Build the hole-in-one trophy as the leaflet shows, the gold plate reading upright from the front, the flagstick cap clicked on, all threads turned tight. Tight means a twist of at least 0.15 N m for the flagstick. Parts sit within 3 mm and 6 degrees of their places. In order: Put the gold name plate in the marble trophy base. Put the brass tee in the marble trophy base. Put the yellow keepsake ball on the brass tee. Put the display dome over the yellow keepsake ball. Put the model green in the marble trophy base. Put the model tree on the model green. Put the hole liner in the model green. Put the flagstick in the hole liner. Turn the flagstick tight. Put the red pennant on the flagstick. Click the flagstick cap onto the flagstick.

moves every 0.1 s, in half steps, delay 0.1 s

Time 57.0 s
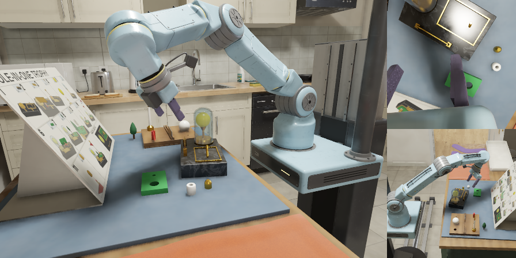C515 R491532386531585542582499442071e522479430

R484512459494430505500e515512464
R483516458492430503500e511512472
R483526458494432502500e507512480
R486538458494434502500
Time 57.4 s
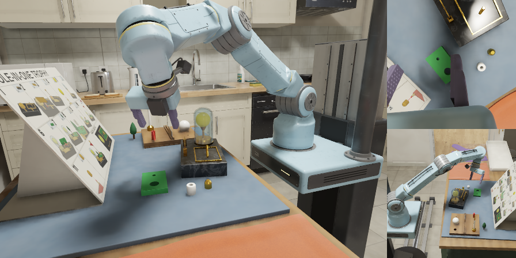C515 R488534378508588547599499485071e525482423

R489564468493448500500
R493584480494466499500
R494576495497484500500
R498554504498496501500
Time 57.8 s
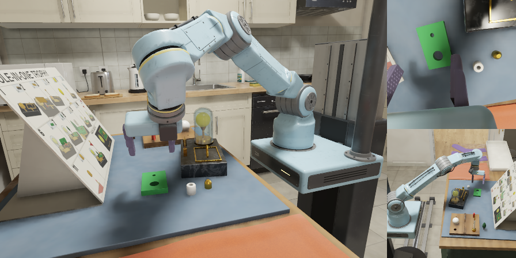C515 R486549372492589545598499518071e522487421

R499526506
hold
hold
hold
